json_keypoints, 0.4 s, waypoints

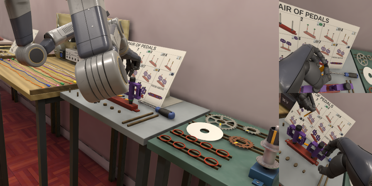R 381 -108 174, 18 17 -97, 97 15 21, 34, tips 15 22 124, 24 71 125, 6 72 126, -10 41 66, -21 40 59. L 520 39 218, -1 -81 -59, -97 -13 19, 3, tips 18 -33 107, 19 -58 107, 6 -45 63, -10 -43 56, -22 -42 51. Base. Camera -272 -741 390, 73 61 -30, 66 -74 9
{"right": {"points": [358.6, -128.5, 290.6, 354.4, -111.7, 168.8, 406.8, -103.6, 180.2], "thumb": [15.2, 21.9, 124.3], "index": [23.9, 70.8, 125.4], "middle": [6.1, 71.6, 125.7], "ring": [-9.6, 40.6, 65.9], "little": [-21.0, 39.6, 59.0]}, "left": {"points": [521.1, 135.2, 288.7, 509.1, 37.1, 219.8, 531.6, 40.1, 215.5], "thumb": [17.8, -33.4, 106.9], "index": [18.7, -58.1, 107.5], "middle": [6.5, -44.8, 63.4], "ring": [-10.3, -42.6, 55.9], "little": [-22.1, -41.9, 50.9]}, "base": [0.0, 0.0, 0.000]}

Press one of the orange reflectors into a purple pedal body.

{"right": {"points": [358.5, -128.5, 290.1, 354.0, -111.8, 168.3, 406.8, -103.6, 179.7], "thumb": [15.1, 21.5, 124.3], "index": [23.9, 71.3, 125.3], "ring": [-9.7, 40.7, 65.1], "little": [-20.8, 39.6, 59.1]}, "left": {"points": [501.0, 181.7, 238.9, 487.4, 69.7, 196.7, 507.2, 70.0, 194.4], "thumb": [17.6, -37.4, 104.9], "index": [19.3, -54.1, 105.5], "middle": [6.5, -44.8, 63.1], "ring": [-10.4, -42.7, 55.8], "little": [-22.0, -41.1, 51.8]}, "base": [-0.1, 0.0, 0.000]}
